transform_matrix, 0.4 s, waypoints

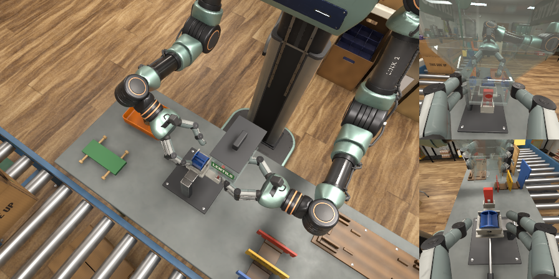R 499 -52 976, -2 82 -57, 100 2 0, 59, tips 0 -39 146, 12 38 146, -12 38 146. L 497 76 1021, 0 -99 -14, -100 0 0, 55, tips 0 36 145, 12 -36 147, -12 -36 147. Base. Camera 787 153 1725, -41 -22 -88, -56 83 5
right matrix: -0.009 1.000 -0.018 0.499 0.573 0.020 0.819 -0.052 0.819 -0.003 -0.573 0.976; gripper: 0.059; thumb: 0.000 -0.039 0.146; index: 0.012 0.038 0.146; middle: -0.012 0.038 0.146
left matrix: 0.000 -1.000 -0.001 0.497 -0.137 0.001 -0.991 0.076 0.991 0.000 -0.137 1.021; gripper: 0.055; thumb: 0.000 0.036 0.145; index: 0.012 -0.036 0.147; middle: -0.012 -0.036 0.147
base: 0.000 0.000 0.000

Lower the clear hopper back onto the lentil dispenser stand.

right matrix: -0.100 0.992 0.074 0.491 0.638 0.007 0.770 -0.130 0.764 0.124 -0.633 0.965; gripper: 0.047; thumb: 0.000 -0.029 0.145; index: 0.012 0.031 0.146; middle: -0.012 0.031 0.146
left matrix: -0.001 -1.000 0.000 0.498 -0.139 0.000 -0.990 0.000 0.990 0.000 -0.139 1.010; gripper: 0.041; thumb: 0.000 0.014 0.139; index: 0.012 -0.017 0.143; middle: -0.012 -0.017 0.143
